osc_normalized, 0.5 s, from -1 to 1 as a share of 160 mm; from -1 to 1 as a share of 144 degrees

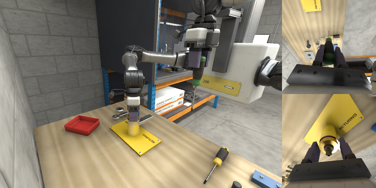R 532 -128 113, 0 0 -100, -50 -86 0, 58. L 393 69 366, -1 2 -100, -99 12 1, 28. Base. Camera 804 343 426, -52 -78 -36, -84 55 2

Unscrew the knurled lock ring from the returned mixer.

[-0.004, -0.003, -0.002, 0.000, 0.000, -0.422, -0.23, 0.000, 0.000, 0.000, 0.000, 0.000, 0.000, 1.00, 0.000, 0.000, 0.000]
